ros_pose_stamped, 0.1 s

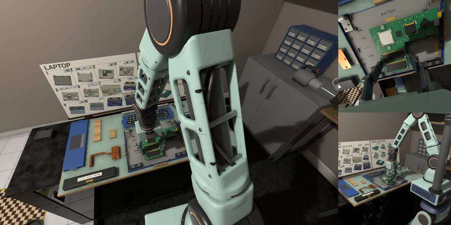R 377 110 55, 0 -1 -100, 5 -100 1, 85. Base. Camera -1 117 685, 67 -16 -72, -23 -97 0
pose: {position: {x: 0.3766, y: 0.1101, z: 0.0548}, orientation: {x: 1.000, y: 0.025, z: 0.001, w: 0.004}}
gripper: {position: 0.0850}
base: {forward: 0.0000, left: 0.0000, turn_left: 0.000}

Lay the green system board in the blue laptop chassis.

pose: {position: {x: 0.3769, y: 0.1102, z: 0.0529}, orientation: {x: 1.000, y: 0.025, z: 0.001, w: 0.004}}
gripper: {position: 0.0755}
